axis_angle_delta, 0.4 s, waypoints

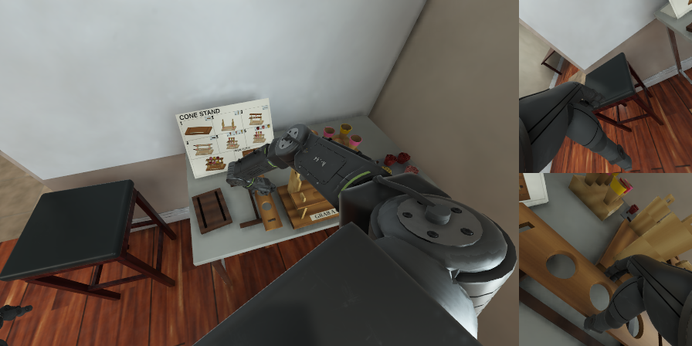R 495 -316 54, 0 0 -100, -32 -95 0, 63, tips 13 2 105, 20 77 105, 5 78 105, -8 34 48, -18 34 44. L 377 349 262, 0 0 -100, -100 0 0, 81, tips 13 10 103, 18 -89 104, 3 -89 105, -11 -90 102, -24 -88 86. Base. Head -34 52. Camera 116 -42 775, 51 -35 -78, -57 -82 0

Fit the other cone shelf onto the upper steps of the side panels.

right position: 0.0 -2.1 14.4; rotation: 0.01 0.00 1.00 22.9; gripper: 4.8; thumb: 0.1 2.0 -0.1; index: -0.1 -1.0 0.0; middle: 0.0 -0.9 0.0; ring: 0.0 0.0 0.1; little: 0.0 0.0 0.0
left position: 0.0 0.0 0.0
base: 0.0 0.0 0.0
head: 0.2 0.0
